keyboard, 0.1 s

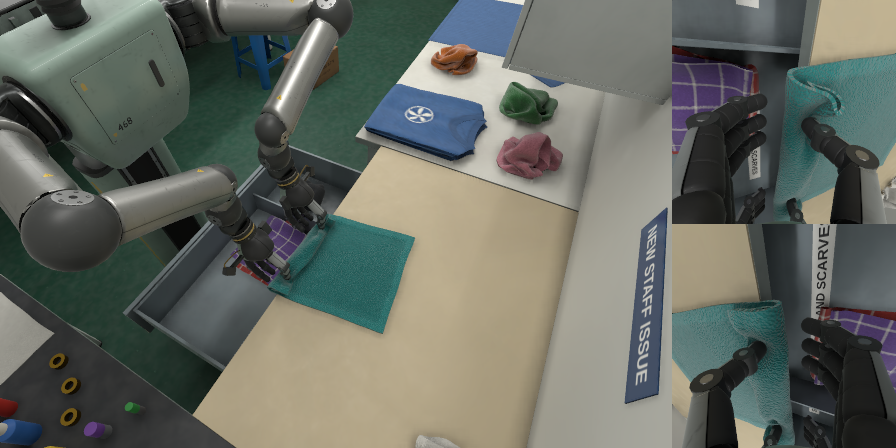R -183 798 432, 35 92 -17, -80 38 46, 37, tips 0 -28 145, 23 26 147, 0 26 147, -23 26 147. L -100 795 581, 30 94 -19, 82 -35 -45, 36, tips 0 28 145, 23 -26 147, 0 -26 147, -23 -26 147. Base. Camera 1592, -4 81 59, 100 4 0

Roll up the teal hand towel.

R> f1 k1 l2 index 0 -1 0 middle 0 -1 0 ring 0 -1 0 L> f1 k1 l2 z2
